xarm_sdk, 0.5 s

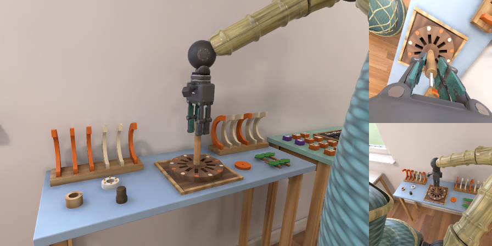R 654 -143 156, 1 0 -100, 100 0 1, 30. Camera 106 321 348, 78 -58 -24, -59 -81 3
arm.set_servo_cartesian([653.7, -142.8, 156.4, 179.7, 0.2, 90.2])
arm.set_gripper_position(225)

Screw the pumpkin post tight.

arm.set_servo_cartesian([653.7, -142.4, 155.9, 179.5, 0.0, 136.2])
arm.set_gripper_position(104)
